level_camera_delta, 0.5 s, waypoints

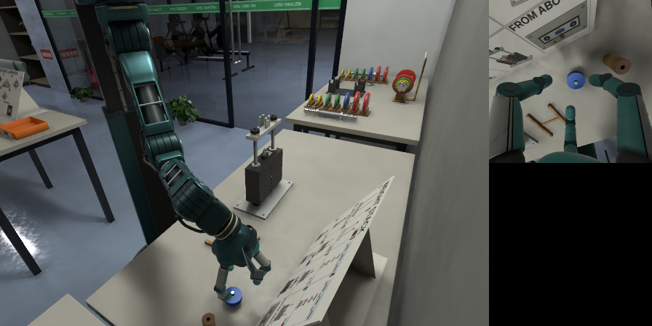R -39 548 398, 0 100 0, -100 0 3, 68, tips 0 -42 152, 37 21 153, -37 21 153. Base. Camera 636, -2 51 86, 100 4 0

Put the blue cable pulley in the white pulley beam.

R500562503500500500501t500500500i500500499m499500500 B500500500
